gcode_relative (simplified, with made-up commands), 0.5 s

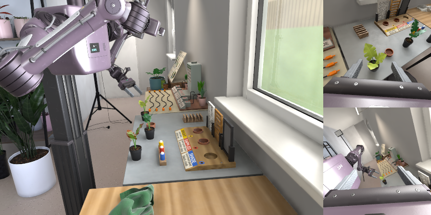R 404 -104 562, -21 97 -7, 91 17 -38, 110. L 113 415 181, 74 -21 -63, -27 -96 0, 78. Base. Camera 700 -906 522, -29 91 -30, 96 29 -5

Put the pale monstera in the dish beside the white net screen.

T1 G91 G1 X0.4 Y0.4 Z-0.1
T2 G91 G1 X-6.9 Y9.6 Z-39.9 A-0.1 B0.3 C0.2 S78.1
